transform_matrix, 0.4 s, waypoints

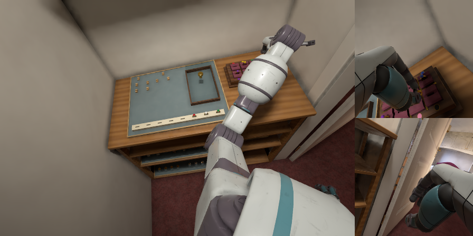R 428 -70 623, 56 12 -82, 83 -17 53, 30, tips 21 33 154, 30 83 155, 6 83 154. L 860 343 915, 6 7 -100, -82 -57 -9, 0, tips 21 -43 153, 24 -70 155, 9 -55 79. Base. Camera 61 249 1604, 38 40 -83, 51 -84 -18
right matrix: 0.075 0.828 0.555 0.428 0.977 -0.172 0.125 -0.070 0.199 0.533 -0.822 0.623; gripper: 0.030; thumb: 0.021 0.033 0.154; index: 0.030 0.083 0.155; middle: 0.006 0.083 0.154
left matrix: 0.573 -0.818 0.059 0.860 -0.820 -0.569 0.067 0.343 -0.021 -0.087 -0.996 0.915; gripper: 0.000; thumb: 0.021 -0.043 0.153; index: 0.024 -0.070 0.155; middle: 0.009 -0.055 0.079
base: 0.000 0.000 0.000

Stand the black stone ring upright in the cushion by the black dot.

right matrix: 0.073 0.828 0.556 0.429 0.977 -0.171 0.126 -0.070 0.200 0.534 -0.822 0.624; thumb: 0.022 0.033 0.153
left matrix: 0.572 -0.817 0.069 0.876 -0.820 -0.568 0.069 0.333 -0.017 -0.096 -0.995 0.890; thumb: 0.022 -0.050 0.150; index: 0.025 -0.063 0.153
